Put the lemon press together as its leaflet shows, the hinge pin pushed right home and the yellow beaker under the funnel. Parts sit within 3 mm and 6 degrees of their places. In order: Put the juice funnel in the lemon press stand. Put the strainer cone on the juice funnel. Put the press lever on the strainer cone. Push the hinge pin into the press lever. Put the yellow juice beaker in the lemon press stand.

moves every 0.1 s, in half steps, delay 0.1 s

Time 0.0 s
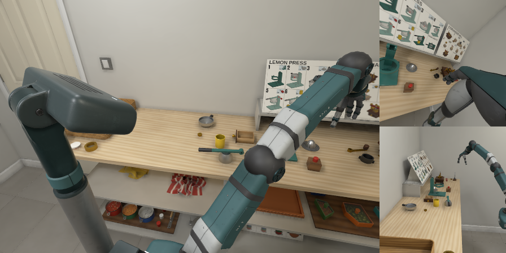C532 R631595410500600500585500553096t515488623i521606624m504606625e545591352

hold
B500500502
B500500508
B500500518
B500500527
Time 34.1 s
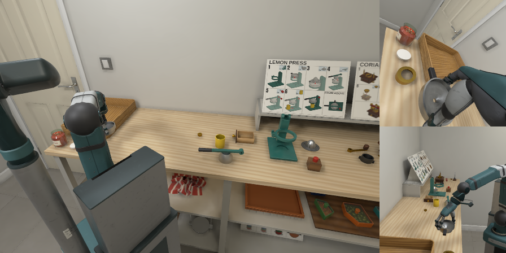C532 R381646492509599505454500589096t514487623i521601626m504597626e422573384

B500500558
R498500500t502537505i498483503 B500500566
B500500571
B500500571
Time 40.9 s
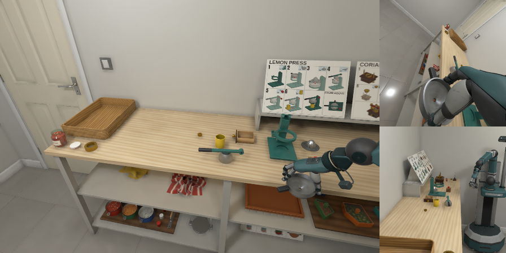C532 R596646384507599508422500563096t515488623i521602625m504598626e676573302

B501500488
B500500477
B500500468
R502500500 B500500459
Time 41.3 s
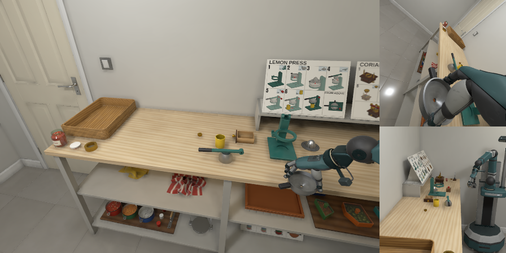C532 R600646388507599508425500566096t515488623i521602625m504598626e676573303

B500500450
R502498502 B500500443
B500500436
B500500430
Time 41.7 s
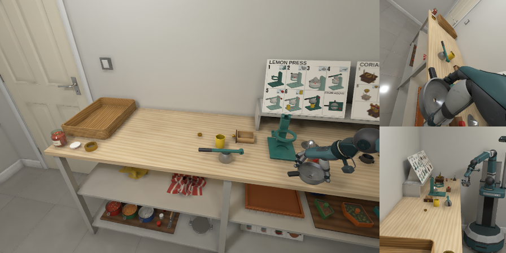C532 R615646402508599507436500577096t515488623i521602625m504598626e677573304

B500500425
B500500422
B500500420
B500500419
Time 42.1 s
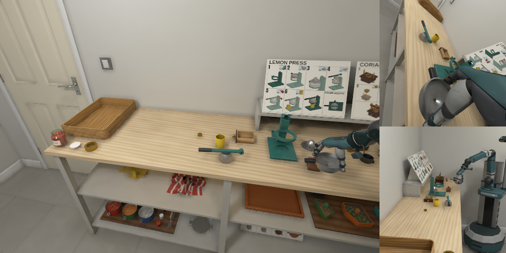C532 R637646414509599505453500588096t515488623i521602625m504598626e679573307

R502500500 B500500418
B500500419
R500500500500500500500 B500500422
B500500425
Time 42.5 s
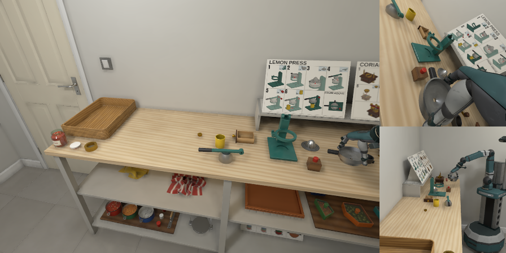C532 R670646425510599502478500598096t515488623i521602625m504598626e681573310

B500500429
B500500436
B500500442
B500500449
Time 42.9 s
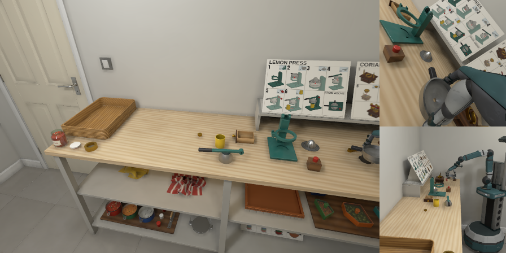C532 R696646426510599500499500600096t515488623i521602625m504598626e684573312

B500500458
B500500468
R498498500 B500500477
B500500486
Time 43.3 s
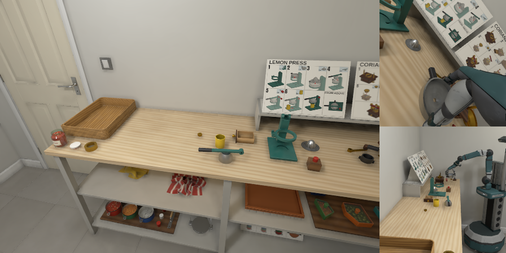C532 R711646424510599499510500599096t515488623i521602625m504598626e686573312

hold
hold
hold
R476498507500494500500 B500500500
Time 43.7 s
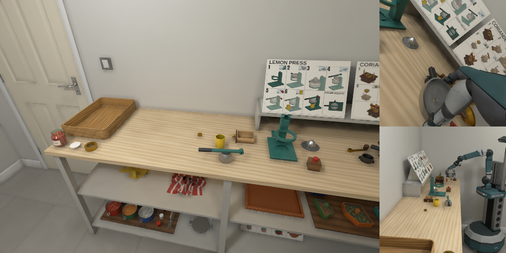C532 R713646424510599499512500599096t515488623i521602625m504598626e686573312

R448496513500488502500
R422492519500484502500
R406488526500480502500
R394482531500476502500
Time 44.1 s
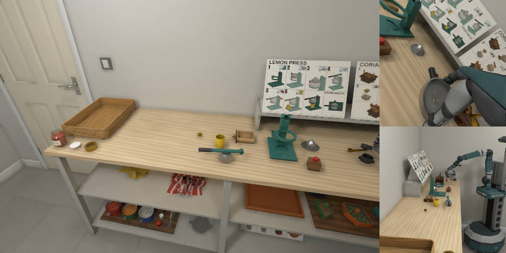C532 R701645427510600499503501600096t515488623i521602625m504598626e686573313

R392478533500476502500
R392476533502476502500
R390476532502476502500
R390476534502478502500
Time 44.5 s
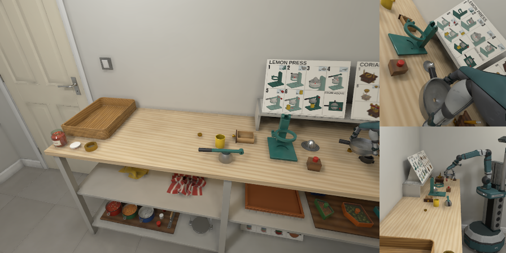C532 R680641434509600501485501599096t515488623i521602625m504598626e686574317

R390476534502478502500
R392476535502480502500
R394478535502480502500
R393482539502482502500
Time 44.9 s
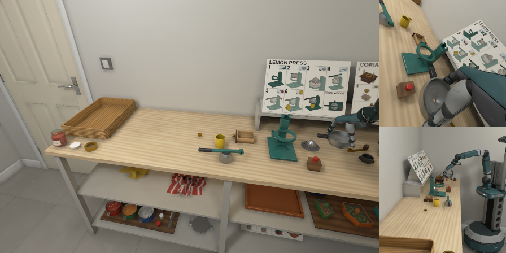C532 R658636441508600502470500595096t515488623i521602625m504598626e684575326

R394484542502482502500
R395488546502484502500
R400496551502486502500
R410510562502488502500i499486503m502485500
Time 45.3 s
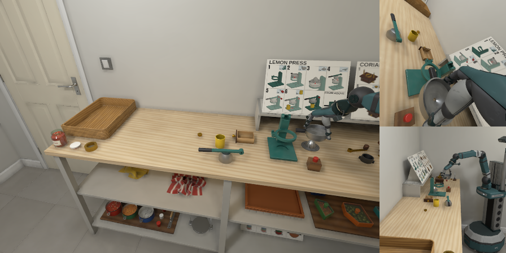C532 R637633451507600504458500591096t515488623i521602625m504598626e678578338

R420522572503492503500
R438534576503496503500
R455540574504498501500
R469532556504498501500
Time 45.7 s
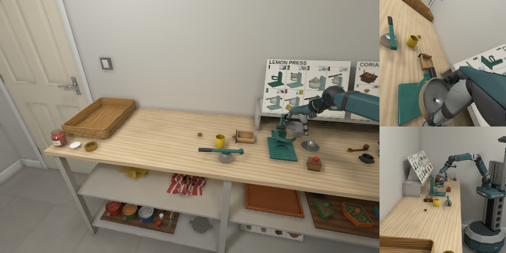C532 R622638466506600505454499589096t515488623i521602625m504598626e669587355

R479522538
R490510518
hold
R500498500
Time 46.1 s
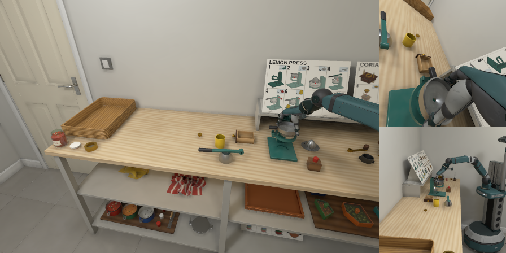C532 R618643473506600506453498588096t515488623i521602625m504598626e665594364

hold
hold
R497506497504498501500
R495512497
R494516499504498501500
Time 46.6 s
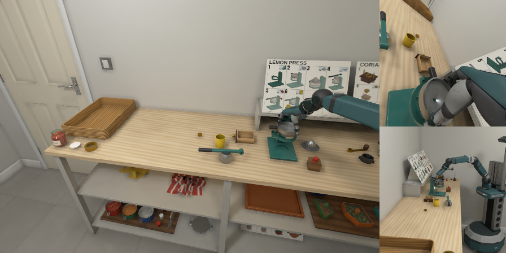C532 R618643473506600507453497588096t515488623i521602625m504598626e665594363

R498520500
R500518500
R500514500
R500516500
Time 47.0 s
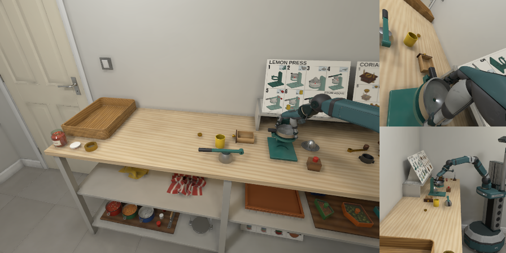C532 R617647473505599509452494587096t515488623i521602625m504598626e665593363

R502514500
R502508500
hold
hold
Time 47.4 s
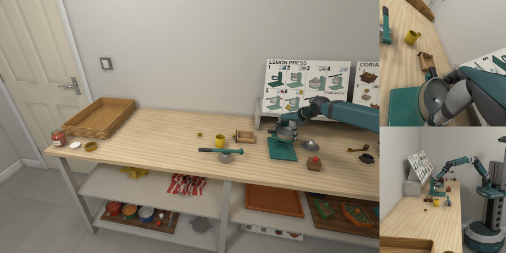C532 R617650473505599509452495588096t515488623i521602625m505598626e665593363

Rt501518504i499493502m500492500
Rt500499500i500501500m500499500
Rt500498499i500502499m500502500
Rt500497499i500504498m500504500
Rt500494496i500511494m500512496
Rt501492495i500514493m500512495
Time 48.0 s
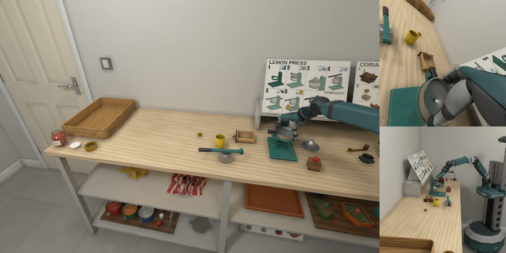C532 R617650473505599509452495588096t515484622i521603625m504601626e665593363

Rt501495496i500516491
R500500500t500500499i500507496m500504498
Rt500502501i500503498
Rt500502501
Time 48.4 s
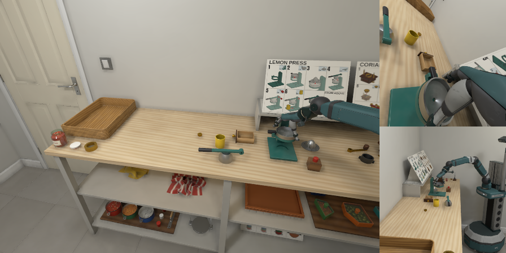C532 R617650473505599509452495588096t515478618i521615620m504612622e665593363

Rt500501500
hold
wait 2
R501478496
R503454486500496498500t500504502i500490503m500495503
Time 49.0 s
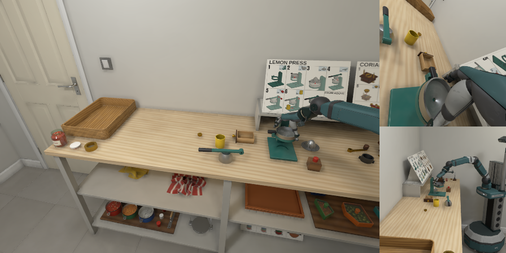C532 R617650473505599509452495588096t515481619i521612622m504613622e665593363

R509442459502488492500t500512505i500482504m500489504
R519444437501484488500m500488503
R545458438501488488500t500510503i501490500m500489501
R570478461502496490500t500508501i501493499m500487500
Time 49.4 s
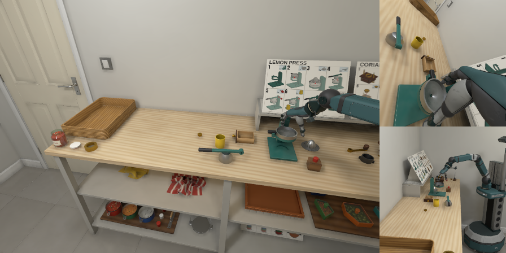C532 R621638463511599511445497583092t515491624i521594626m504602625e668588356

R589504496501510496500i500497499m500487500
R597526524500520502500t500507500i500496500m500494500
R595544542499522504500m500496500
R589554549500522502500t500505500
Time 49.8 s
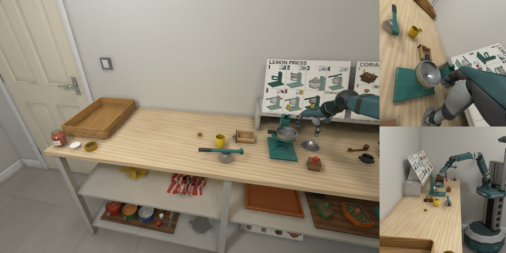C532 R639640464513599511452497588075t515499624i521589625m504590625e674583349

R580564553500518502500t500505500
R570574555498516502500t500501500
R555578554496512501500t500506500i500496500m500497500
R544574551496510499500t500501500i499500500m500500501
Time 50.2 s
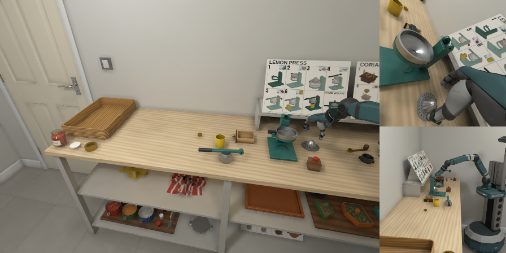C532 R653652473513599508463497593069t515504624i521587626m504588625e677587358

R532558540496506499500t500507500i500496500m500498500
R521538525498504500500t499500500i500502500m500501500
R512518511t500499500
R505506503
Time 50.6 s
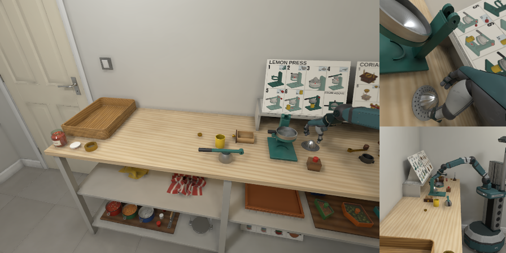C532 R660666482513599504468500595063t515508625i521585626m504587625e678594368

hold
R500500500
hold
hold
R500514500
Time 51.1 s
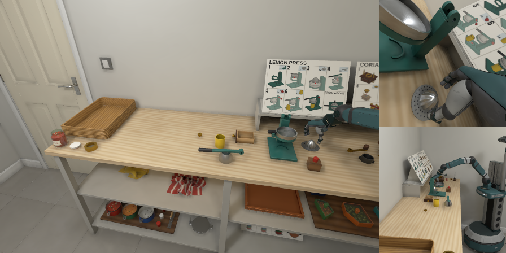C532 R661666482513599504468500595067t515506625i521587626m504588625e678595368

R500530500
R500538500
R500536500
R500530502
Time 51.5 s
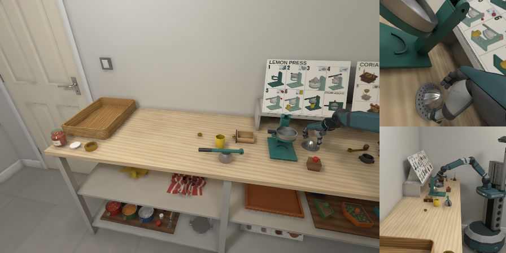C532 R661671482513599504468500595067t515506625i521587626m504588625e678596369

R500526500
R500516500
hold
hold
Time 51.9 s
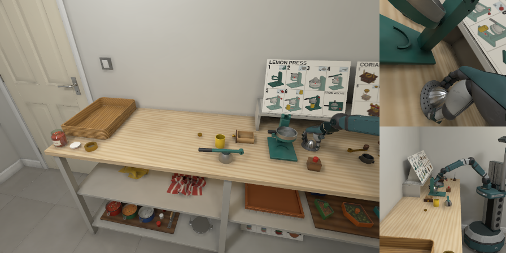C532 R660677482513599504468500595067t515506625i521587626m504588625e678597371

Rt500505500i500496500m500495500
hold
Ri500496500m500495500
Rt500504500i500495500m500495500
Rt500504500m500495500
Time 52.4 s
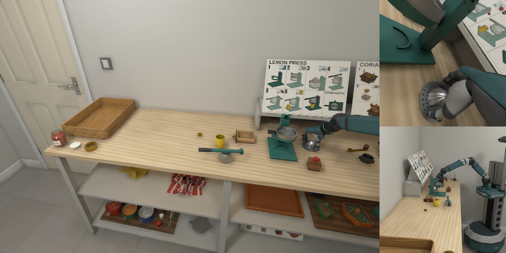C532 R660677482513599505468500595059t515510625i521584626m504583625e678597371

Rt500499500i500501500m500495500
Ri500501500m500495500
Rm500495500
Rm500495500
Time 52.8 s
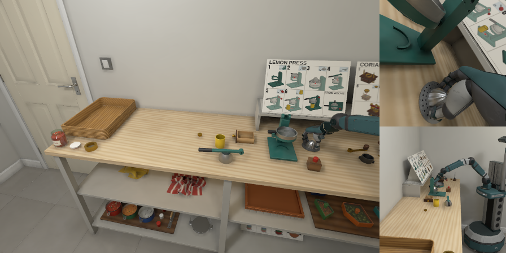C532 R660677482513599505468500595055t515510625i521583626m504578625e678597371

Rm500495500
Rm500495500
Rm500495500
Rm500495500
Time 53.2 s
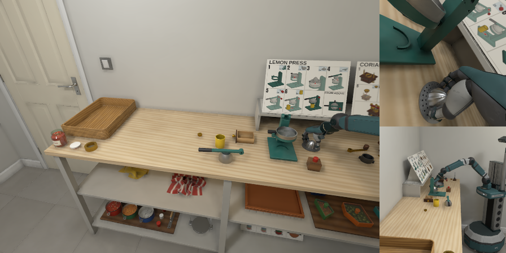C532 R660677482513599505468500595053t515510625i521584626m505571625e678597371

Rm500495500
Rt500506500i500497500m500499500
Rt501519498i500489499m500496498
Rt502530495i499482498m500493497
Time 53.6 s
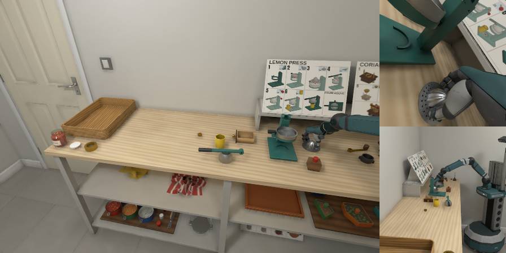C532 R660677482513599505468500595051t515509625i521583626m504567626e678597371

Rt502531494i499481497m500491496
R500496500t502532493i499478496m500488496
R500482500i500477496
R500468500t501529493i500482496m501483494
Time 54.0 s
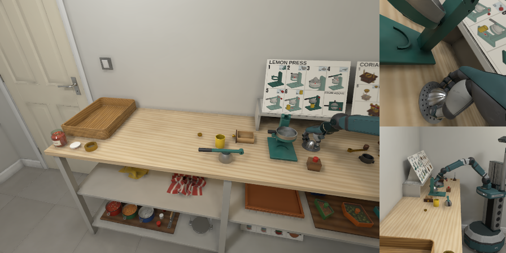C532 R660677482513599505468500595047t515513624i521583626m504567625e678597370

R500464500t500524495i500488498
R500472500t500526494i499488497m501482494
R500482500t501530492i499487497m500482494
hold
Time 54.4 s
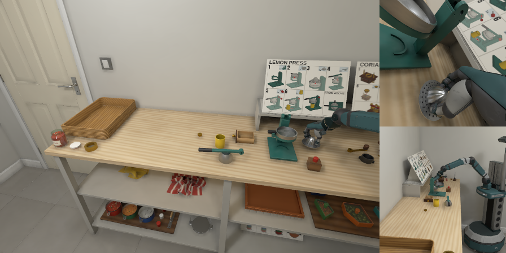C532 R660670482513599504468500595039t516516625i521572625m504568626e678596369

hold
Rt500530492
R501498496
R495484485
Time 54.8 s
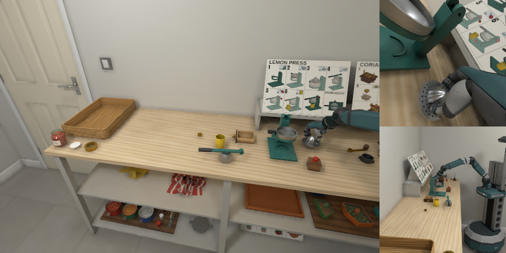C532 R660669482513599505468500595038t517517624i520572625m503567626e678595369

R490464471502502502500
R484444455503502505500
R479432446503500505500
R472426444501498504500
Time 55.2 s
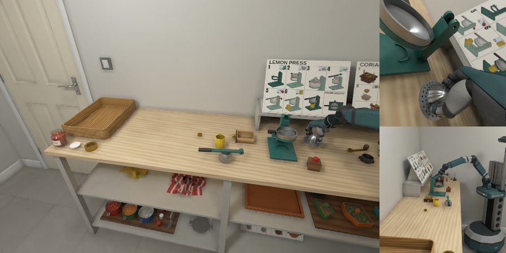C532 R658662477511599506469498595038t517517624i520572625m503567626e678590362

R463424448501496504500t498530492m502482493
R449426462500492502500
R436430475498488500500
R424438493497484497500
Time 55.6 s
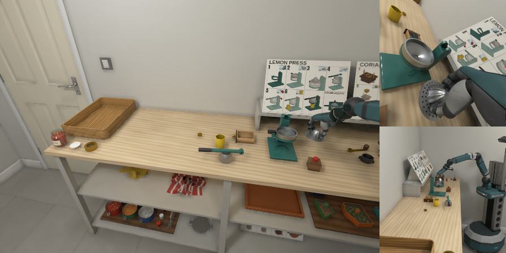C532 R652648467509599508467496594038t516517624i520572625m503567626e678583351

R415448505497482495500
R410464516497480495500
R408482524497482495500
R420510529498486498500
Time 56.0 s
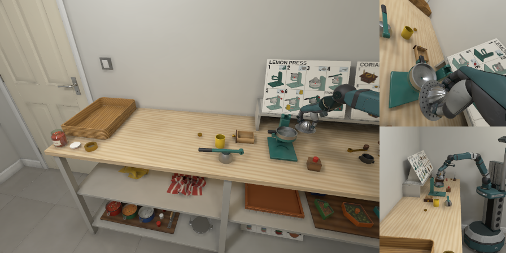C532 R634635467511599507454499589038t515517624i521572625m503568626e672586355

R436534529500490498500
R456536523502494500500
R472528516502496500500
R486512507
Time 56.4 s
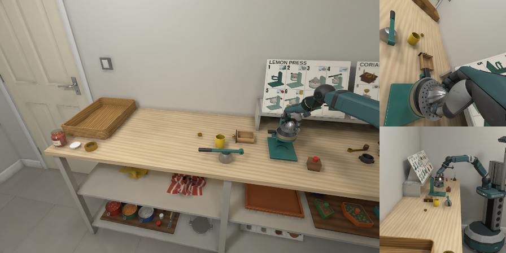C532 R620640473512599507446501584038t515517624i521572625m503568626e665595364

hold
hold
hold
R500500500
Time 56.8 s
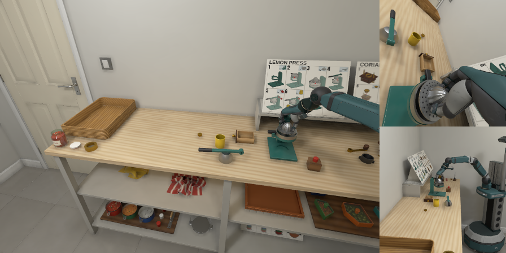C532 R618642474512599507446500584038t515517624i521572625m503568626e664596366

hold
R500500500
Rt499530492m502481492
hold
R500508498502498500500
R500516498504498499500
R500520500
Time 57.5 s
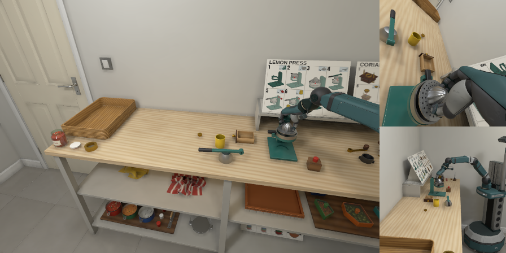C532 R618643473512599508445500584038t515516624i521571625m505568626e665595365

R500520500
R500518500
R500512500500500500500
R500508500
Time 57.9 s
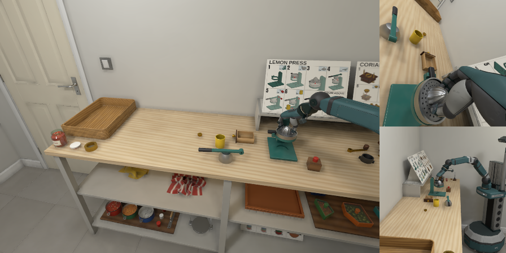C532 R618647474512599509445499583038t514516624i521571625m505568626e665595365

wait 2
Rt500516498i500494499m500490497
Rt500499500i500499500m500499500
Rt500498500i500502500m500502500
Rt500497500i500504500m500504500
Rt500494499i500510500m500510499
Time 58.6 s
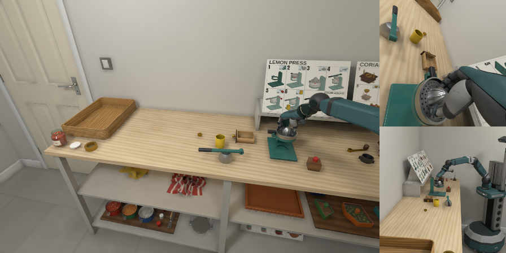C532 R618648474512599509445499583042t515513625i521572625m505569627e665595365

Rt500496500m500513499
Ri500504501m499509499
Rt501503500m499504499
hold
